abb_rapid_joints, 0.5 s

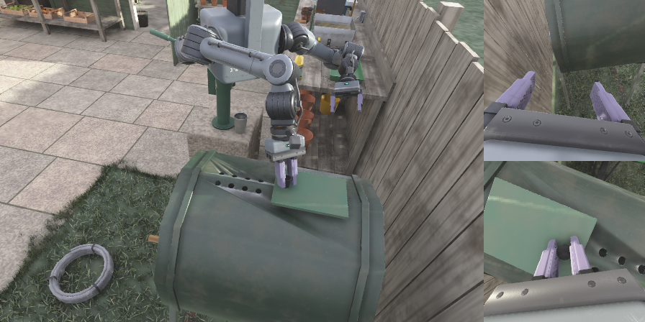R joints 115 12 -119 52 -68 16 -44, 736 -180 1087, 42 -2 -91, -5 -100 0, 23. L joints -20 59 36 142 -61 -10 -115, 429 290 1028, 72 -45 -52, -66 -68 -32, 94. Torso joints 354. Base. Camera 1161 -523 1641, -66 32 -68, 40 92 4
T_ROB_R: MoveAbsJ [115.5,12.2,-119.0,52.4,-67.5,16.5,-43.7], vmax, fine, tool0;
T_ROB_R: g_MoveTo 22.7;
T_ROB_L: MoveAbsJ [-20.5,59.2,36.4,142.2,-60.9,-10.2,-115.4], vmax, fine, tool0;
T_ROB_L: g_MoveTo 94.0;
Set_torso [353.6];
Set_base [0.0,0.0,0.0];

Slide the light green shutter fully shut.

T_ROB_R: MoveAbsJ [118.7,20.0,-119.5,64.1,-66.6,14.1,-41.1], vmax, fine, tool0;
T_ROB_R: g_MoveTo 12.9;
T_ROB_L: MoveAbsJ [-20.6,59.1,36.4,142.5,-60.9,-10.3,-115.1], vmax, fine, tool0;
